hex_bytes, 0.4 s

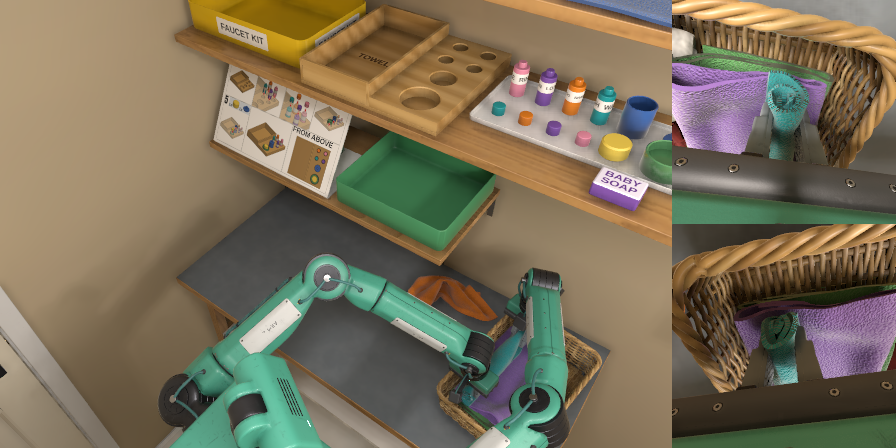R 442 1306 835, -11 99 -11, 69 -1 -73, 19. L 295 1304 692, 12 99 10, -69 0 73, 20. Base. Camera 1362, -3 71 70, 100 4 0

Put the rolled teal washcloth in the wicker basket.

7FF8057E38007F98039D67F88007ED8008008009D6800800800
